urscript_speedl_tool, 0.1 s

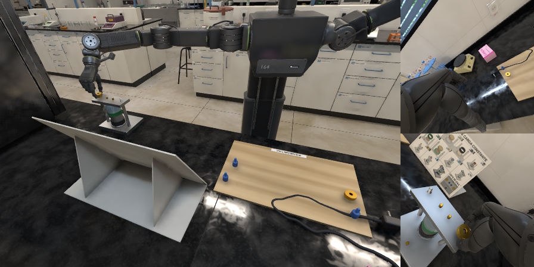R -454 363 789, 1 100 -1, -13 -1 -99, 21, tips 11 14 105, 15 58 106, 6 38 58, -9 34 52, -18 34 47. L 578 185 492, 0 100 0, 10 0 99, 81, tips 13 10 103, 18 -89 104, 3 -90 105, -11 -90 102, -24 -88 86. Base. Camera 1424, -3 60 80, 100 5 0

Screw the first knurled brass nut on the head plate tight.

speedl(in_tool([0.000, 0.000, 0.000, 0.00, 0.00, 0.00]), a=5) # right
rq_move(208) # right
set_thumb([-0.039, 0.023, -0.002]) # right
set_index([0.038, -0.027, -0.002]) # right
set_middle([0.000, 0.000, 0.000]) # right
set_ring([0.000, 0.000, 0.000]) # right
set_little([0.000, 0.000, 0.000]) # right
speedl(in_tool([0.000, 0.000, 0.000, 0.00, 0.00, 0.00]), a=5) # left
rq_move(0) # left
set_thumb([0.000, 0.000, 0.000]) # left
set_index([0.000, 0.000, 0.000]) # left
set_middle([0.000, 0.000, 0.000]) # left
set_ring([0.000, 0.000, 0.000]) # left
set_little([0.000, 0.000, 0.000]) # left
set_base([0.000, 0.000, 0.00])
